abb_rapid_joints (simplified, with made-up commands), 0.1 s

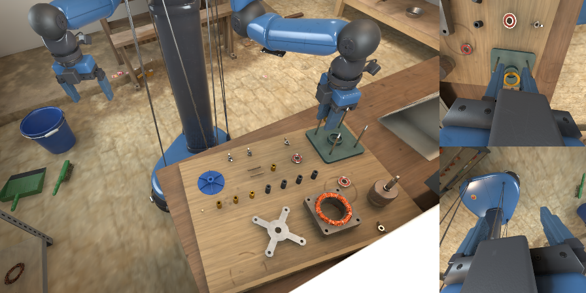R joints 12 -35 138 0 -103 -12, 216 -245 159, 0 0 -100, 0 -100 0, 94. L joints 37 -1 109 0 -108 -115, 356 420 140, 0 0 -100, -98 -21 0, 31. Torso joints 801. Base. Camera 812 155 635, -62 -3 -79, 3 100 -6
T_ROB_R: MoveAbsJ [12.4,-35.3,138.2,0.1,-102.8,-12.4], v10, fine, tool0;
T_ROB_R: g_MoveTo 94.0;
T_ROB_L: MoveAbsJ [36.6,-1.2,109.0,0.2,-107.8,-114.7], v10, fine, tool0;
T_ROB_L: g_MoveTo 30.7;
Set_torso [800.9];
Set_base [0.0,0.0,0.0];

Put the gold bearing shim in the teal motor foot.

T_ROB_L: MoveAbsJ [39.5,-0.1,108.5,0.0,-108.4,-117.7], v150, fine, tool0;
T_ROB_L: g_MoveTo 28.8;
Set_base [-0.2,0.1,0.0];
